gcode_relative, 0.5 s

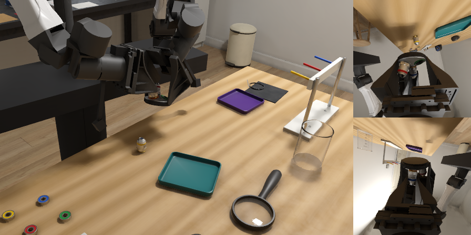R 379 17 127, 13 96 -25, -99 9 -14, 20. L 380 43 93, 27 -82 -50, 96 24 14, 69. Camera 982 -435 510, -63 57 -52, 64 77 6

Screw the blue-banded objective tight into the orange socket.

T1 G91 G1 X-3.4 Y0.9 Z-3.7 A2.4 B2.4 C-19.2 S17.6
T2 G91 G1 X-8.0 Y-1.5 Z-4.3 A-2.5 B-0.4 C18.9 S59.2
